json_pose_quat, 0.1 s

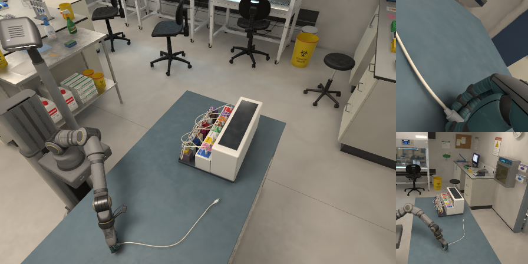R 591 -219 862, 0 0 -100, 66 -75 0, 13, tips 13 27 104, 20 52 105, 5 52 106. Base. Camera 1097 -364 1977, -34 60 -72, 87 48 -1
{"arm": {"position": [0.591, -0.219, 0.862], "rotation": [0.001, 0.936, 0.352, 0.001], "gripper": 0.013, "thumb": [0.013, 0.027, 0.104], "index": [0.020, 0.052, 0.105], "middle": [0.005, 0.052, 0.106]}, "base": [0.000, 0.000, 0.000]}

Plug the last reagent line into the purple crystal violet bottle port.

{"arm": {"position": [0.591, -0.220, 0.861], "gripper": 0.007, "thumb": [0.013, 0.028, 0.104], "index": [0.020, 0.048, 0.105], "middle": [0.005, 0.048, 0.106]}}
